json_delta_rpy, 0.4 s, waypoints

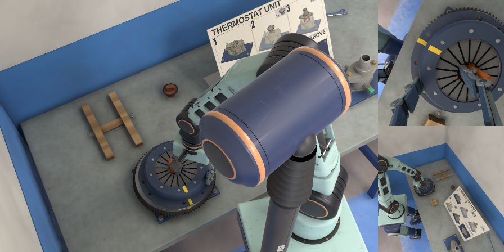R 249 252 90, 3 6 -100, 50 87 6, 79. Base. Camera -395 315 1254, 57 -6 -82, -19 -98 -6

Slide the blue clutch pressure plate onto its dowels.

{"arm": {"position": {"x": -1.1, "y": -1.4, "z": 6.5}, "rotation": {"roll": 0.3, "pitch": -0.1, "yaw": 0.0}}}
